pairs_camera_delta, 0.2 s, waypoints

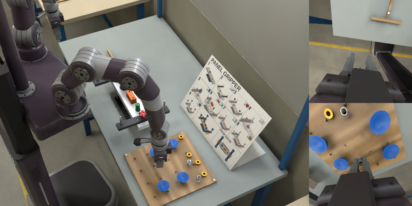R 21 246 1648, 0 67 74, 9 74 -67, 15. L -493 -347 2029, -1 67 75, 39 69 -61, 37. Base. Camera 1448, 0 -67 -74

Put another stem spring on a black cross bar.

R: position x=-18 y=-39 z=-3 rotation rx=+0.3 ry=-4.4 rz=-4.5 grip=-14 | L: position x=+0 y=+0 z=+0 rotation rx=-0.1 ry=+0.0 rz=+0.0 | base forward=+0 left=+0 turn_left=+0.0
